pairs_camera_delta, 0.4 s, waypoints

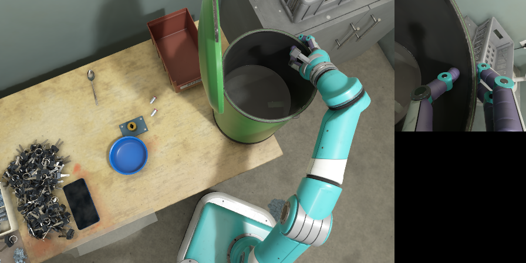R 259 -220 774, -21 -67 71, 52 -69 -50, 1, tips 0 -8 122, 10 12 123, -10 2 122. Camera 1041, 0 -20 -98

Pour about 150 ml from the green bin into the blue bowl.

position x=-31 y=+33 z=-37 rotation rx=+4.9 ry=+3.9 rz=-0.8 grip=-1 thumb thumb_x=+0 thumb_y=+25 thumb_z=-16 index index_x=+0 index_y=-18 index_z=-9 middle middle_x=+0 middle_y=-15 middle_z=-10
